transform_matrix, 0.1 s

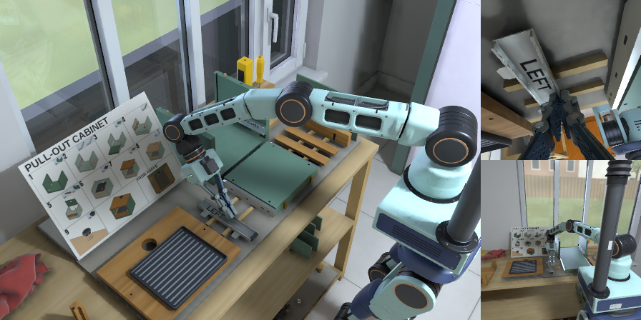R 477 264 48, -65 1 -76, -1 -100 0, 2. Base. Camera -151 958 1119, 47 -56 -68, -77 -64 0
matrix: 0.757 -0.012 -0.653 0.477 -0.010 -1.000 0.006 0.264 -0.653 0.002 -0.758 0.048; gripper: 0.002
base: 0.000 0.000 0.000

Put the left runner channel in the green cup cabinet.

matrix: 0.759 -0.011 -0.651 0.476 -0.011 -1.000 0.003 0.264 -0.651 0.005 -0.759 0.048; gripper: 0.000
